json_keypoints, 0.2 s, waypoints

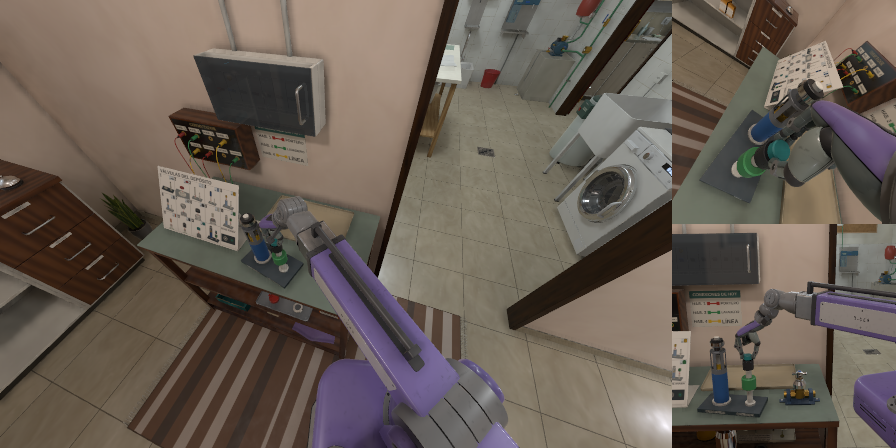R 503 428 217, 0 -1 -100, 49 87 0, 25, tips 15 25 122, 24 64 123, 6 65 123, -8 29 64, -17 31 57. Base. Head 4 49. Camera 33 178 863, 65 4 -76, 7 -100 0
{"arm": {"points": [502.9, 429.1, 337.1, 491.9, 408.9, 217.2, 514.0, 447.7, 217.0], "thumb": [15.0, 24.9, 122.1], "index": [24.5, 63.7, 123.0], "middle": [5.6, 65.5, 122.7], "ring": [-8.1, 28.9, 64.2], "little": [-17.1, 31.0, 56.6]}, "base": [0.0, 0.0, 0.000], "head": [0.068, 0.856]}

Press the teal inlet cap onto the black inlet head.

{"arm": {"points": [503.2, 429.1, 333.4, 495.9, 415.3, 213.4, 510.9, 441.5, 213.3], "thumb": [16.0, 33.9, 120.1], "index": [22.5, 58.7, 122.0], "middle": [6.6, 63.5, 122.7], "ring": [-8.6, 29.3, 62.5], "little": [-15.8, 30.8, 58.0]}, "base": [0.0, -0.2, 0.000]}
